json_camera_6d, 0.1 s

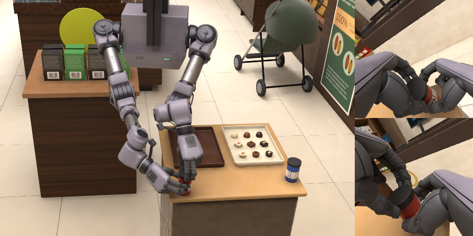R 26 234 1698, 87 32 38, 19 50 -85, 38, tips 14 16 124, 22 69 125, 5 70 125, -12 43 55, -28 40 50. L 27 193 1680, -5 86 50, -35 -49 80, 45, tips 15 -18 124, 23 -78 125, 5 -78 125, -12 -41 57, -27 -39 52. Base. Camera 1963, 4 -87 -50
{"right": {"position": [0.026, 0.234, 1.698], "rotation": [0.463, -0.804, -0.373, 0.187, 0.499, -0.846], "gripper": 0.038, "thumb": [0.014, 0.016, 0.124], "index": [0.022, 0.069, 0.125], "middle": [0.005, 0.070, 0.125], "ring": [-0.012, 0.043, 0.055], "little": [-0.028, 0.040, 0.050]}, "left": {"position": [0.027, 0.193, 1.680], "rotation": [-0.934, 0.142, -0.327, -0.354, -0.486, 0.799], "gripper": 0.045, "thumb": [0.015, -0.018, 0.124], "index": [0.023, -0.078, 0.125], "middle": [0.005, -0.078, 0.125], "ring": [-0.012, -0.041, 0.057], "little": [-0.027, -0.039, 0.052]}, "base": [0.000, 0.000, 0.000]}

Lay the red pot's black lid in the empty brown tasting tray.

{"right": {"position": [0.025, 0.234, 1.697], "rotation": [0.461, -0.805, -0.374, 0.184, 0.499, -0.847], "gripper": 0.024, "thumb": [0.018, 0.048, 0.116], "index": [0.022, 0.053, 0.121], "middle": [0.005, 0.054, 0.119], "ring": [-0.012, 0.043, 0.055], "little": [-0.027, 0.040, 0.050]}, "left": {"position": [0.029, 0.193, 1.680], "rotation": [-0.706, 0.333, -0.625, -0.707, -0.384, 0.594], "gripper": 0.030, "thumb": [0.017, -0.040, 0.119], "index": [0.022, -0.065, 0.123], "middle": [0.005, -0.066, 0.122], "ring": [-0.012, -0.043, 0.056], "little": [-0.027, -0.040, 0.051]}, "base": [0.000, 0.000, 0.000]}
